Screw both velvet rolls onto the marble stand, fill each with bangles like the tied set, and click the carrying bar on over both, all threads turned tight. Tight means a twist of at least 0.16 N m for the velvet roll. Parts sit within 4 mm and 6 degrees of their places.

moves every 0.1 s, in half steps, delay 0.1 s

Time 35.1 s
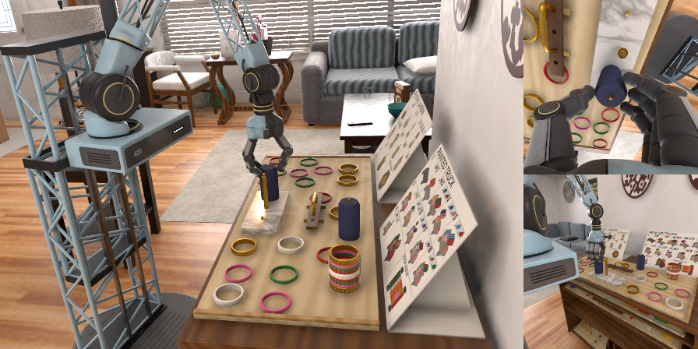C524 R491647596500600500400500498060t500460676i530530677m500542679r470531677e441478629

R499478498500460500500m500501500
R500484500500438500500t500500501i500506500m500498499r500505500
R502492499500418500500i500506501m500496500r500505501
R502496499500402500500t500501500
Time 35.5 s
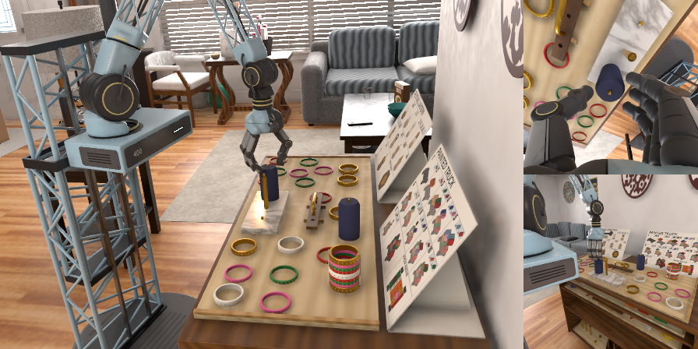C524 R491644596500600500410500457061t500458676i530536677m500542678r470537678e439474623

R501498497500396500500t500501500i500503501m500497500
R499500498500394500500r500501500
R500500500500392500500
R502500499499390498500
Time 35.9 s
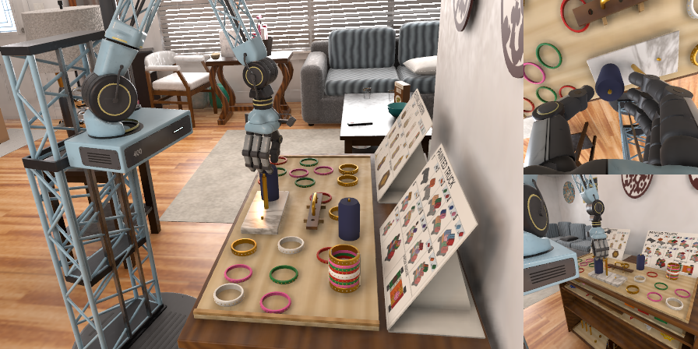C524 R491644596500600500467500405058t500458676i530538678m500539678r470539678e439472612

R503500501500390500500
R500498500500390500500
R500498500500388500500
R500500500500388500500
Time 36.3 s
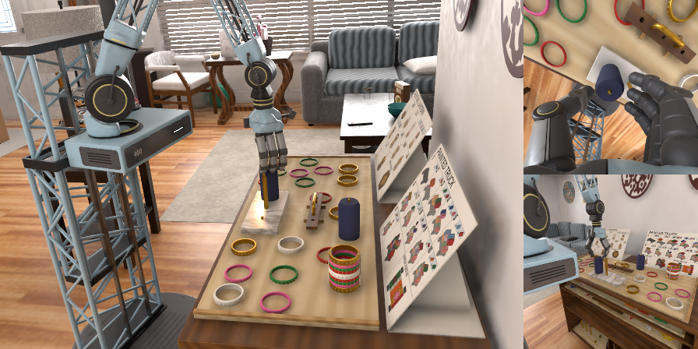C524 R491644596500600500548500412058t500458676i530538678m500539678r470539678e440471603

R501500502500388500500
R501500502500386500500
R500500500500384500500
R500500500500386500500
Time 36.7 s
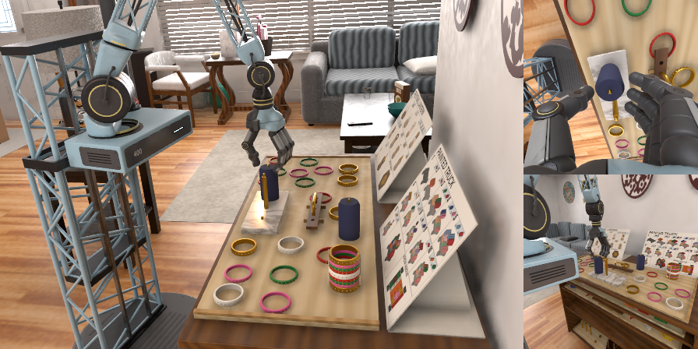C524 R491644596500600500598500478058t500458676i530538678m500539678r470539678e440470593

R500500500500388500500
R498500501500390500500
R498500501500390500500
R498500501500388500500
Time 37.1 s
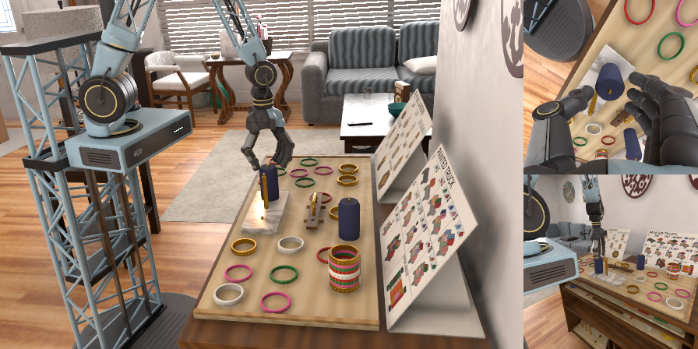C524 R491644596500600500582500558058t500458676i530538678m500539678r470539678e441471584

R498500501500388500500
R497500499500388500500
R497500499500388500500
R500500500500390500500
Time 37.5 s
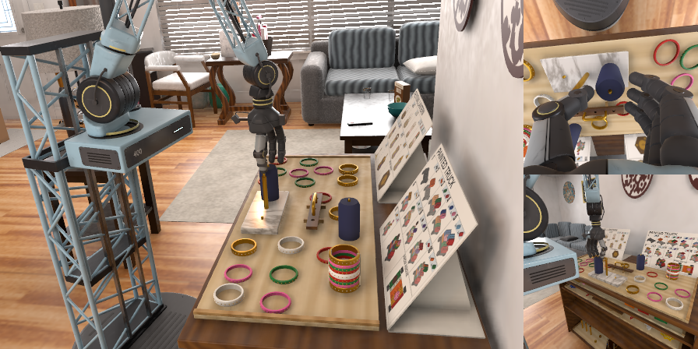C524 R491644597500600500512500599058t500459676i530538678m500539678r470539678e442472574

R500500500500392500500
R499500498500394500500
R497500499500394500500
R499500498499394498500
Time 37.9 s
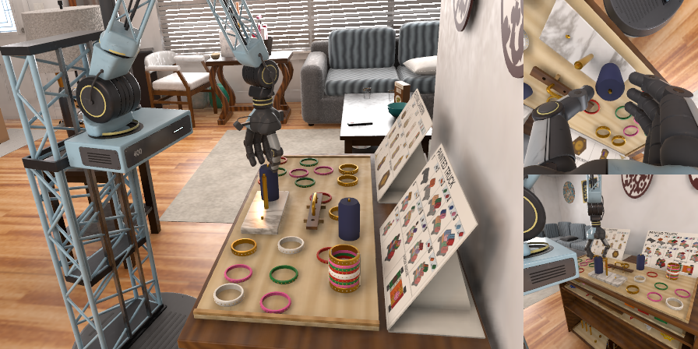C524 R491644596500600500437500577058t500459676i530538678m500539678r470539678e443474564

R500502500500396500500
R499502498500400500500
R499506498500408500500
R497510499500418500500
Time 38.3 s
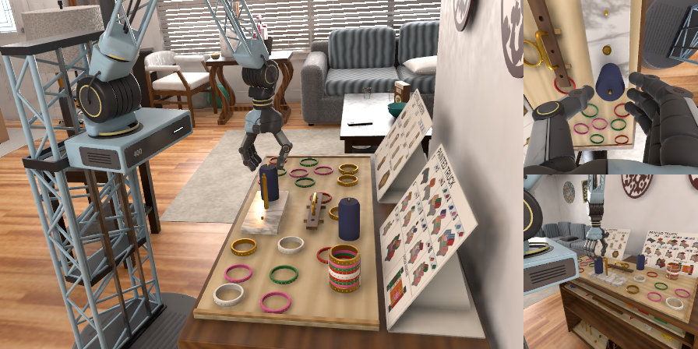C524 R491644596500600500401500514058t500459676i530538678m500539678r470539678e444478553

R500518500500440500500
R501522497500464500500t500502500i500499500m500498500r500498500
R500520500500484500500t500505500i500495500m500495500r500495500
R498514501t500501500m500494500
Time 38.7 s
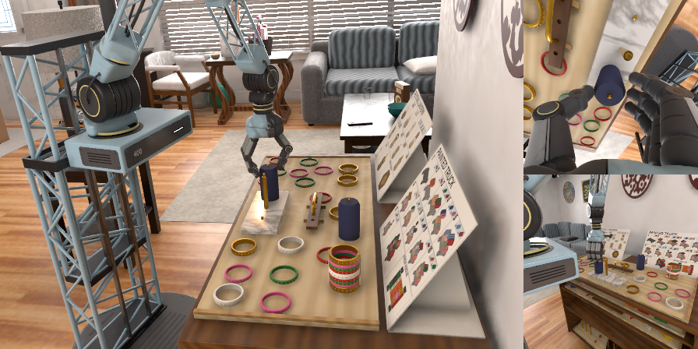C524 R491648596500600500402500483056t500459676i530537678m500538678r470537678e448483548

R498508501i500495500m500494500r500495500
Ri500495500m500500499r500495500
Rt500501500i500495500r500495500
Ri500495500r500495500
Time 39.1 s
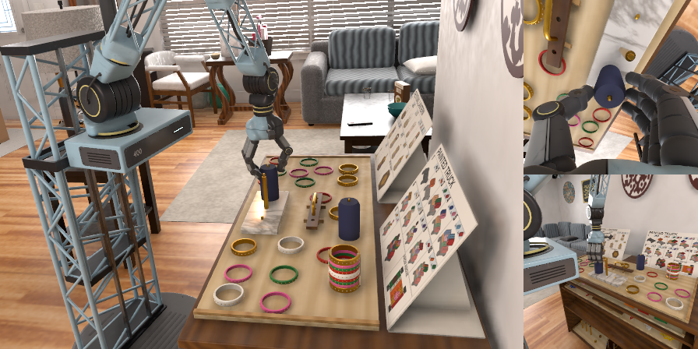C524 R491649596500600500401500483056t500458676i530531678m500537678r470531678e449483548

Ri500495500r500495500
Ri500495500r500495500
Ri500495500r500495500
Ri500495500r500495500
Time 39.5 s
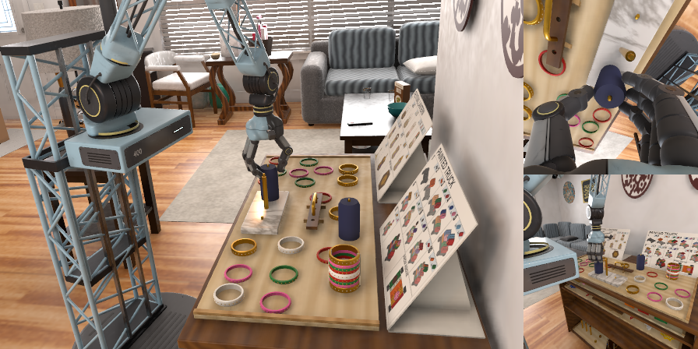C524 R491649596500600500401500483056t500458676i530525678m500537678r470525678e449483549

Ri500495500r500495500
Ri500495500r500495500
Ri500499500r500495500
Rt500505499i500499499m500499500r500499499
R500500500500502500500t500510498i500497499m500496500r500497499
R500500500500522500500t500514497i500494498m500494499r500495498
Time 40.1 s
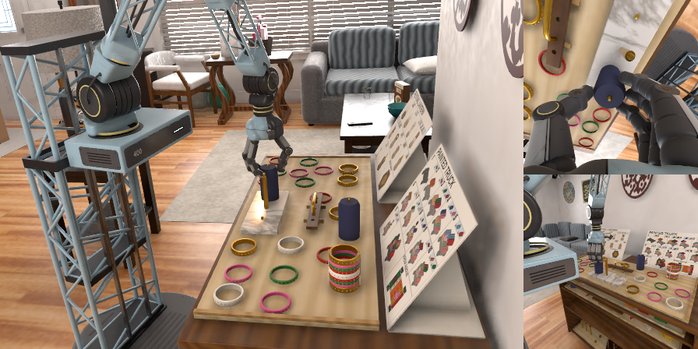C524 R491649596500600500401500483056t500458676i530522678m500537678r470521678e449483549

R500500500500550500500
R498500501500576500500m500494499r500494498
R500500500500594500500r500494498
R500500500500602500500
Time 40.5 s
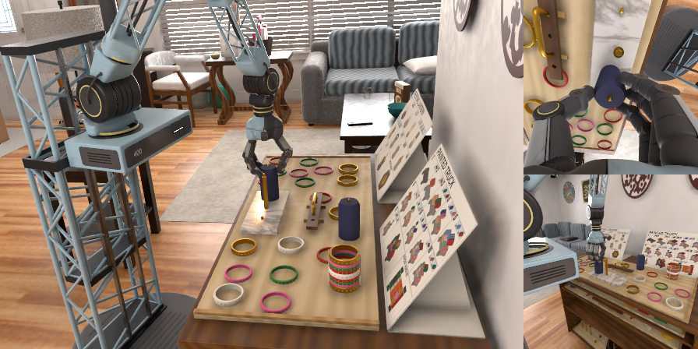C524 R491649596500600500403500524053t500460676i530521678m500536678r470521678e449480556

R500500500500606500500
R500500500500608500500
R500498500500608500500
R500498500500608500500
